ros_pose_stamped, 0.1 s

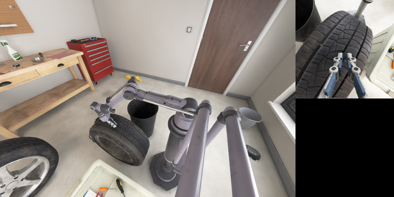R 514 73 676, -41 -13 -90, -53 84 12, 11. Camera 36 403 1396, 33 -69 -64, -90 -43 0
pose: {position: {x: 0.5144, y: 0.0727, z: 0.6759}, orientation: {x: 0.282, y: -0.934, z: 0.005, w: 0.221}}
gripper: {position: 0.0106}

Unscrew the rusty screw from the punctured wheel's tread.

pose: {position: {x: 0.5161, y: 0.0714, z: 0.6669}, orientation: {x: 0.281, y: -0.935, z: 0.007, w: 0.216}}
gripper: {position: 0.0100}
